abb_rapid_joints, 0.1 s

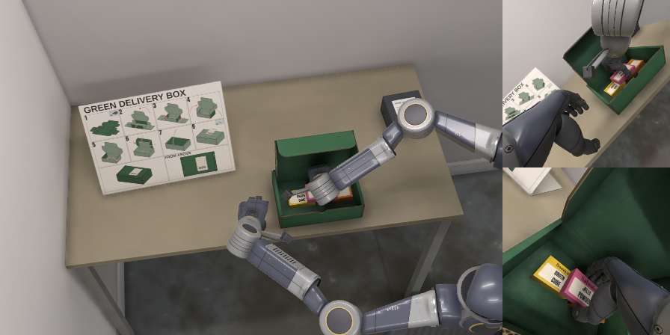R joints -4 84 -115 50 69 -89 111, 583 -78 844, -14 -11 -98, 59 -81 0, 60, tips 15 8 124, 21 83 125, 4 83 125, -13 84 121, -27 81 109. L joints 26 77 -73 39 112 -68 -68, 665 140 938, 6 -16 -99, -34 93 -17, 60, tips 15 -9 124, 21 -84 125, 4 -84 125, -12 -85 122, -27 -87 109. Torso joints 570. Base. Camera 224 853 2539, 29 -45 -84, -88 -48 -5
T_ROB_R: MoveAbsJ [-4.2,84.5,-114.6,50.2,69.4,-89.4,110.8], vmax, fine, tool0;
T_ROB_R: g_MoveTo 60.0;
T_ROB_R: Set_thumb [15.1,8.2,124.3];
T_ROB_R: Set_index [20.6,83.0,125.2];
T_ROB_R: Set_middle [3.7,83.4,125.3];
T_ROB_R: Set_ring [-12.8,83.9,121.4];
T_ROB_R: Set_little [-27.3,80.9,109.2];
T_ROB_L: MoveAbsJ [26.3,77.0,-73.3,38.8,111.5,-68.0,-68.2], vmax, fine, tool0;
T_ROB_L: g_MoveTo 60.0;
T_ROB_L: Set_thumb [15.3,-9.0,124.4];
T_ROB_L: Set_index [21.4,-84.0,125.3];
T_ROB_L: Set_middle [3.7,-84.0,125.0];
T_ROB_L: Set_ring [-12.4,-84.6,121.9];
T_ROB_L: Set_little [-27.3,-87.2,109.1];
Set_torso [570.2];
Set_base [0.0,0.0,0.0];

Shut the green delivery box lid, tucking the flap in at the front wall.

T_ROB_R: g_MoveTo 63.7;
T_ROB_R: Set_thumb [15.2,7.5,124.3];
T_ROB_R: Set_index [20.6,85.0,125.2];
T_ROB_R: Set_middle [3.8,86.2,125.3];
T_ROB_R: Set_ring [-12.8,86.4,121.4];
T_ROB_R: Set_little [-27.3,87.0,109.1];
T_ROB_L: g_MoveTo 60.2;
T_ROB_L: Set_thumb [15.3,-9.0,124.3];
T_ROB_L: Set_index [21.4,-84.2,125.3];
T_ROB_L: Set_middle [3.7,-84.2,125.0];
T_ROB_L: Set_ring [-12.3,-84.8,121.9];
Set_base [0.1,0.0,0.0];
